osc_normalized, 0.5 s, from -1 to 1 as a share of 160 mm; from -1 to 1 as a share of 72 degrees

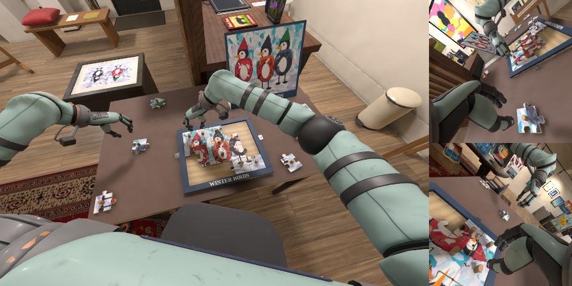R 457 146 74, -2 2 -100, -27 96 3, 27, tips 13 20 105, 20 59 106, 5 59 105. L 368 388 112, 0 0 -100, -76 64 0, 26, tips 13 -20 105, 20 -58 106, 5 -59 106. Camera 143 -3 529, 48 12 -87, 18 -98 -4

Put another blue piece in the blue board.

[0.345, -0.714, 0.000, -0.008, -0.001, -0.280, 0.32, 0.000, 0.000, 0.000, 0.000, 0.000, 0.000, 0.000, 0.000, 0.000, 0.000, 0.000, 0.000, 0.000, 0.000, 0.000, 0.34, 0.000, 0.000, 0.000, 0.000, 0.000, 0.000, 0.000, 0.000, 0.000]
